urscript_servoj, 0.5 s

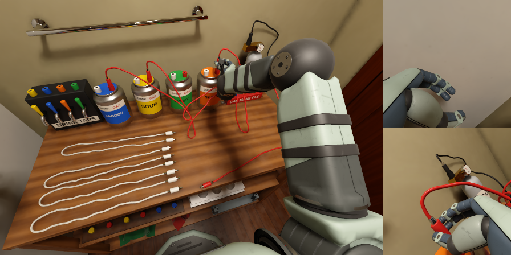R joints 127 12 10 87 28 45 98, 726 -315 236, 97 25 -6, 25 -97 -7, 10, tips 13 29 103, 20 52 105, 5 53 104, -8 36 47. L joints 156 36 -11 121 37 42 92, 504 502 175, 91 7 -41, 15 -97 18, 27, tips 13 -20 104, 20 -59 105, 5 -59 106, -8 -34 55. Torso joints 594. Base. Head -16 50. Camera 129 -21 583, 61 -18 -77, -28 -96 0
servoj([2.2242, 0.2146, 0.1748, 1.5142, 0.4948, 0.7926, 1.7026]) # right
rq_move(222) # right
set_thumb([0.013, 0.029, 0.103]) # right
set_index([0.020, 0.052, 0.105]) # right
set_middle([0.005, 0.053, 0.104]) # right
set_ring([-0.008, 0.036, 0.047]) # right
servoj([2.7246, 0.6314, -0.1882, 2.1177, 0.6439, 0.7373, 1.6009]) # left
rq_move(170) # left
set_thumb([0.013, -0.020, 0.104]) # left
set_index([0.020, -0.059, 0.105]) # left
set_middle([0.005, -0.059, 0.106]) # left
set_ring([-0.008, -0.034, 0.055]) # left
set_torso([0.594])
set_base([0.000, 0.000, 0.0000])
set_head([-0.2819, 0.8724])

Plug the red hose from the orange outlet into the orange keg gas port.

servoj([2.2082, 0.2171, 0.1765, 1.5177, 0.4970, 0.8119, 1.7076]) # right
rq_move(255) # right
set_thumb([0.015, 0.049, 0.095]) # right
set_index([0.019, 0.043, 0.102]) # right
set_middle([0.005, 0.042, 0.100]) # right
set_ring([-0.008, 0.035, 0.048]) # right
rq_move(169) # left
set_thumb([0.012, -0.019, 0.104]) # left
set_middle([0.006, -0.060, 0.105]) # left
